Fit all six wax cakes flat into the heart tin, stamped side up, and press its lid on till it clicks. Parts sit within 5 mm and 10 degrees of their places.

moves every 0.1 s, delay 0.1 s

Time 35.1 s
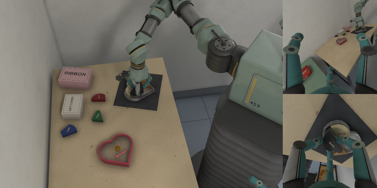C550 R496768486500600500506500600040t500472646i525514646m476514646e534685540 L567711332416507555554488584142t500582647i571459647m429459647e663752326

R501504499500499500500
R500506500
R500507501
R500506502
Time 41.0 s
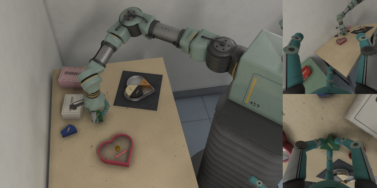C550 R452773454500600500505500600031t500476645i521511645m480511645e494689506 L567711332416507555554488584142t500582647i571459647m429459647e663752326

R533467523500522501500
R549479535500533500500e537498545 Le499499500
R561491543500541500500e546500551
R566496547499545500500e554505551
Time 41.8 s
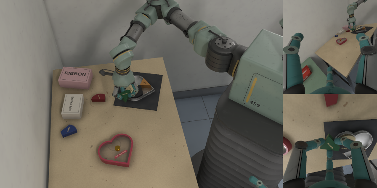C550 R489764481499600500580500560031t500476645i521511645m480511645e526689535 L567711332416507555554488584142t500582647i571459647m429459647e663752326

R559499541500540499500e569506530
R550501534500534500500e563508523
R533507523500523500500
R518511513
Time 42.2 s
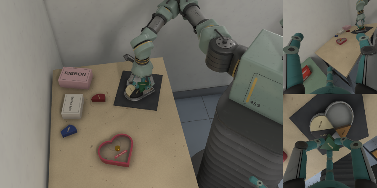C550 R503765491499600500596501529031t500476645i520511645m479511645e547692544 L568711332416507555554488584142t500582647i571459647m429459647e663752326

R507510505
R502506501
hold
hold
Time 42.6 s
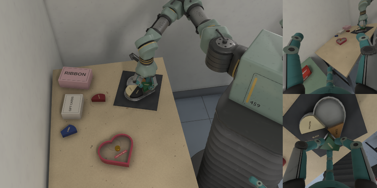C550 R505768492500600500597500526031t500476645i520511645m479511645e549693544 L567711332416507555554488584142t500582647i571459647m429459647e663752326

R501498501500500500500
hold
R501500501
R501503500499500499500
R501505501
R500506501i492497497
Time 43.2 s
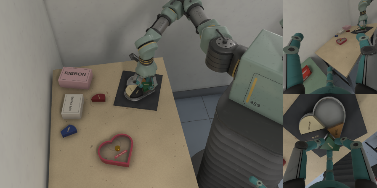C550 R505769492500600500597500525031t500476645i520511645m479511645e549693544 L567711332416507555554488584142t500582647i571459647m429459647e663752326

R500506501
R500505501
R500503500t500502499i496498498m504499498
Rt500501500i499500500m501500500
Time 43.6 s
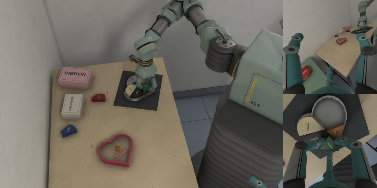C550 R504771492501600499597499526031t500476645i520511645m479511645e548694544 L567711332416507555554488584142t500582647i571459647m429459647e663752326

Rt500498500i501501500m499501500
hold
Rt500499500
hold
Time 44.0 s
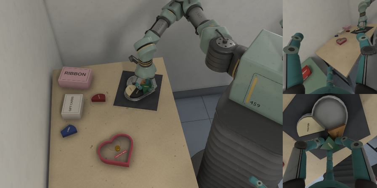C550 R504771492501600500597499526034t500474645i522512645m478512645e548694544 L567711332416507555554488584142t500582647i571459647m429459647e663752326

Ri501501500m499500500
hold
Rt500496500i505503500m495503500
Rt500493501i507504501m494504501
Rm494504501
Rt500496501
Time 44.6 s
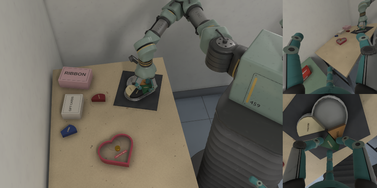C550 R504771492501600500597499526047t500468646i527516646m473515646e548694544 L567711332416507555554488584142t500582647i571459647m429459647e663752326

hold
Rt500499500i501501500
Rt500499500m499501500
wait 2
R506496500
R511494498
R515493496
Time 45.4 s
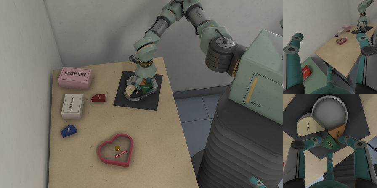C550 R505771492501600500597499526052t500466647i529517646m470517646e549694544 L567711332416507555554488584142t500582647i571459647m429459647e663752326

R517493494e506500501
R516496492e504502501
R514498491e501506499
R509500492e497503499
